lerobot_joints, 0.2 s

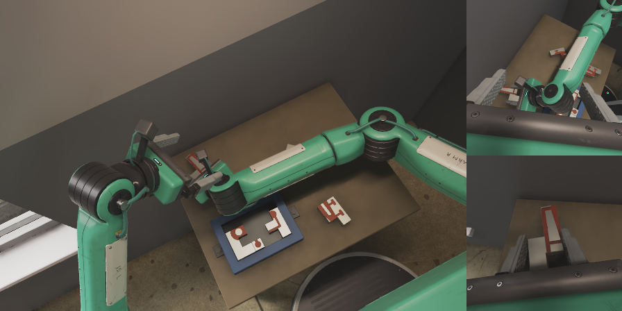R joints 78 -18 -91 70 -148 76 78, 623 302 42, 70 20 -69, 27 -96 0, 50. L joints 68 59 -25 109 -69 94 -18, 525 292 340, 25 -66 -70, -94 -34 -1, 110. Torso joints 571. Camera 224 278 981, 39 -8 -92, -43 -89 -10
{"right_j1.pos": 77.7, "right_j2.pos": -17.6, "right_j3.pos": -90.7, "right_j4.pos": 69.7, "right_j5.pos": -147.6, "right_j6.pos": 75.8, "right_j7.pos": 78.3, "right_grip.pos": 45, "left_j1.pos": 68.5, "left_j2.pos": 59.2, "left_j3.pos": -25.4, "left_j4.pos": 108.6, "left_j5.pos": -68.9, "left_j6.pos": 94.1, "left_j7.pos": -17.8, "left_grip.pos": 100, "t1.pos": 570.9}

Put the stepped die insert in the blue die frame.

{"right_j1.pos": 80.3, "right_j2.pos": -16.1, "right_j3.pos": -88.5, "right_j4.pos": 73.4, "right_j5.pos": -145.6, "right_j6.pos": 76.9, "right_j7.pos": 76.0, "right_grip.pos": 34, "left_j1.pos": 68.5, "left_j2.pos": 59.3, "left_j3.pos": -25.3, "left_j4.pos": 108.8, "left_j5.pos": -68.9, "left_j6.pos": 94.1, "left_j7.pos": -17.6, "left_grip.pos": 100, "t1.pos": 571.3}
